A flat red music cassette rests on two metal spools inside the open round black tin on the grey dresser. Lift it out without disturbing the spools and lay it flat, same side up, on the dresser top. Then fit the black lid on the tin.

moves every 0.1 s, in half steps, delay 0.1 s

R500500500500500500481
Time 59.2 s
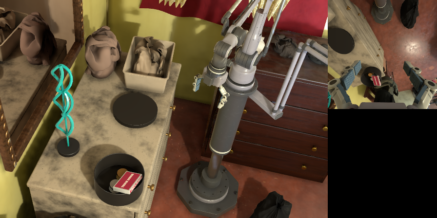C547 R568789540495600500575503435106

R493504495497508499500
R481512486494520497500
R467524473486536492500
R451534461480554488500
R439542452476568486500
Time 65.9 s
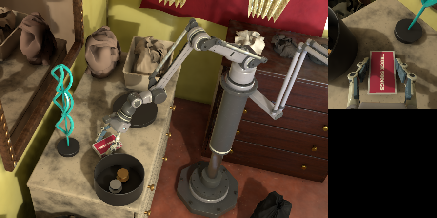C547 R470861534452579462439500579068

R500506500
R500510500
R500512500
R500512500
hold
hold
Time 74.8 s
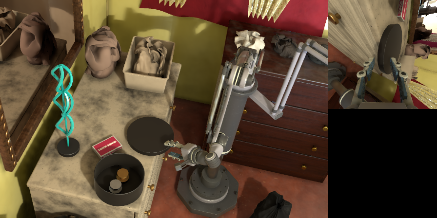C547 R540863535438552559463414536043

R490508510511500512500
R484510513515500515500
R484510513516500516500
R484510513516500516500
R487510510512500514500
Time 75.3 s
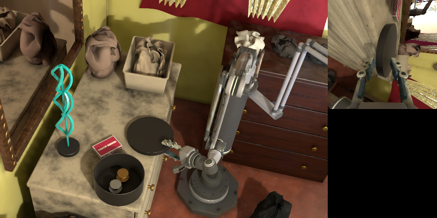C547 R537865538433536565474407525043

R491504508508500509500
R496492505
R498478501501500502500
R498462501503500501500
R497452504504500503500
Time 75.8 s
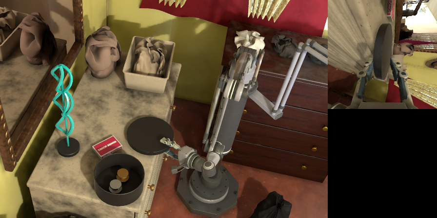C547 R535863540431529566479404520043

R496456505502500503500
R496468505502500503500
R497482504
R498494501
hold
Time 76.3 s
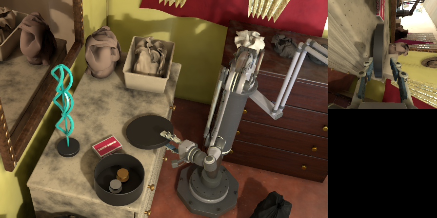C547 R534854541430526567481403518043

R500500500500500500460
R500500500500500500460
R500500500500500500460
hold
hold
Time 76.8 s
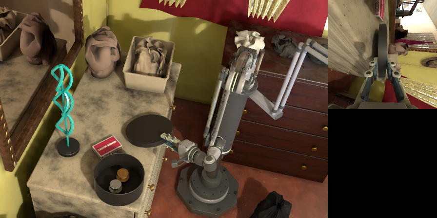C547 R534854541430526567482403518020

hold
R497490495499498498500
R492478486500494500500
R487460480500492500500
R482446471501490502500
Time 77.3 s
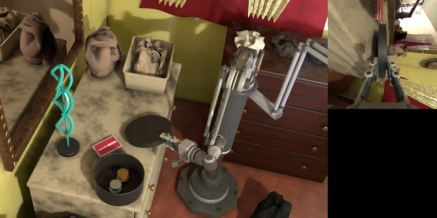C547 R533851539428526565481403517019

R478438464502486503500
R475436455502484503500
R473444444502482503500
R470456434503480505500
R468470426503478505500
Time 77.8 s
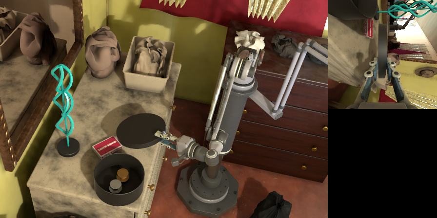C547 R526835526420524555480403514019

R468482422502478503500
R469492416502478503500
R469500416502478503500
R469504416500480504500
R471504420500480504500
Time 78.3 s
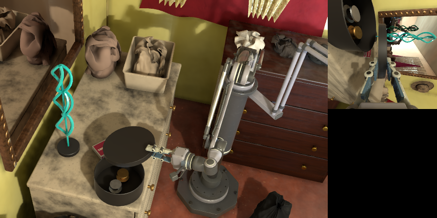C547 R518832506411521540481402509019

R473508428502482503500
R476510436501486502500
R482510451501490502500
R490508469501492502500
R494504485
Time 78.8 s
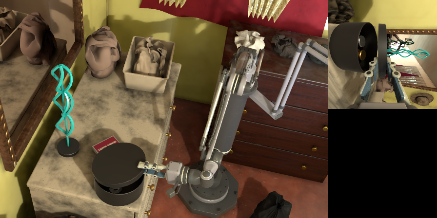C547 R511834487405518527483402505019

hold
R500500500
hold
R500502500
R499510503500496500500
R499518507500494500500
R500522504
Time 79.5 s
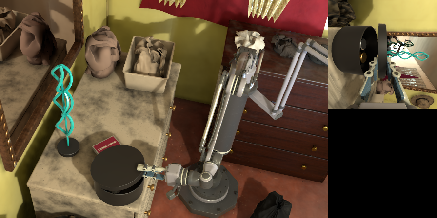C547 R511835486405518524483402505019

R501522502
R504518500
R508512498500500500513
R506506499
hold
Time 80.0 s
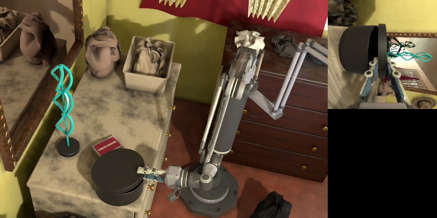C547 R511840487404518523483402504019

R500500500
R502500499
R508500498
R516500496
R518502495
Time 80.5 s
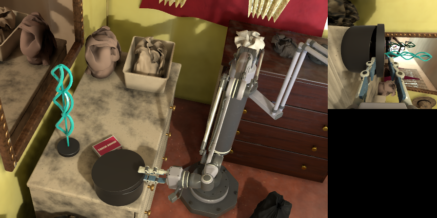C547 R513841486404518523483402504032

R516506496
R511512499
R506516499
R503518498
R503516498
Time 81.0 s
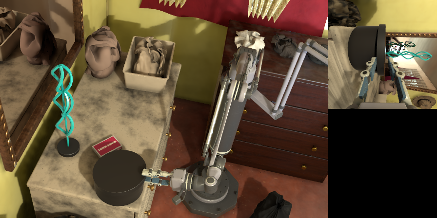C547 R516844485404518523483402504032

R503508498
R502504499
hold
hold
R506498499498500492500
R514492497497500486500
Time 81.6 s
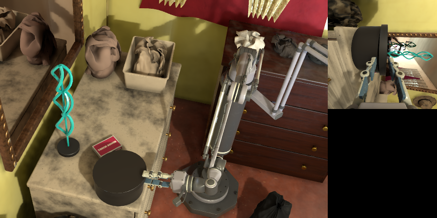C547 R517845485404518523483402504032

R515470498495500480500
R506448499494500473468
R478446506492500470500
R451456514492500470500
R431480520493500472500
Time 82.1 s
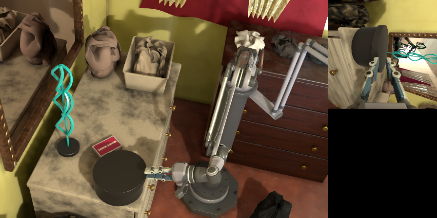C547 R517836485410539521463408509008

R424502520495498475500
R423510518494498478500
R429512517495500480500
R443510513496500484500
R459506509496498489500
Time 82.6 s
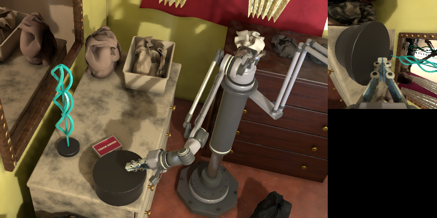C547 R497835490422560519442420514000

R480504505499500494500
hold
R502500499
hold
hold
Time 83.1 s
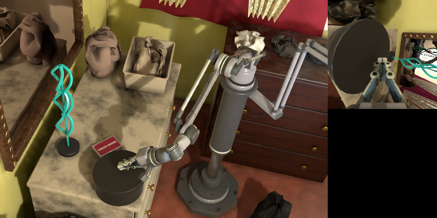C547 R492836491425564518437423515000

R500510500
R502520499
R502524499
R502526499
R500524500
R498520501
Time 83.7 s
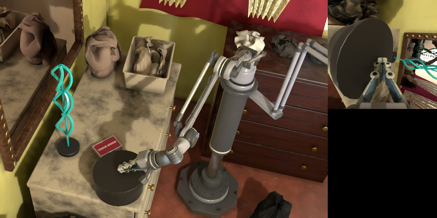C547 R492841491425564518438423515000

R498518501
R498516501
R498516501
R497518502
R497522502
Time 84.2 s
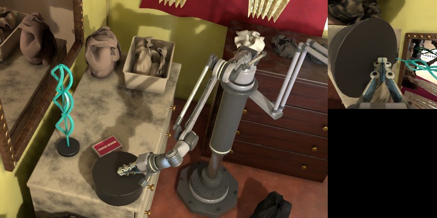C547 R492845491425564518438423514000

R497526502
hold
hold
R497512502
R498496501
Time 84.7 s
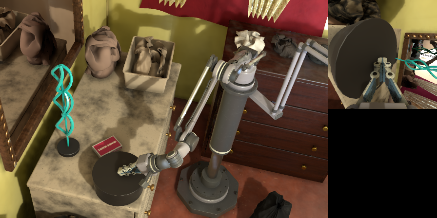C547 R492845491424563518439422514000

R504470500
R515444498499500498540
R535432492499500498540
R550430488500500500540
R558438488500500500540
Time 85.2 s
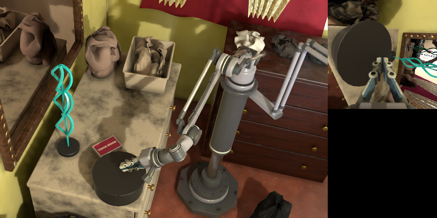C547 R496835490426564517437424515013

R557448487500500500540
R543464490500500500540
R528476493500500500540
R514488497500500500519
hold
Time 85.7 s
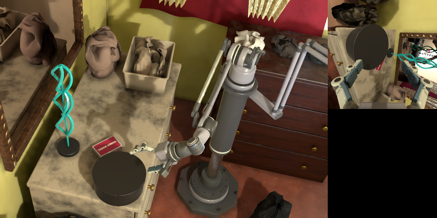C547 R509822487426565517437424515105

hold
hold
hold
hold
hold
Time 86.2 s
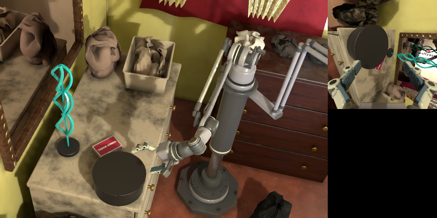C547 R509822487426565517437424515106

hold
hold
hold
hold
hold
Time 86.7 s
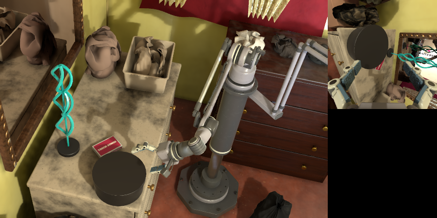C547 R509822487426565517437424515106

done
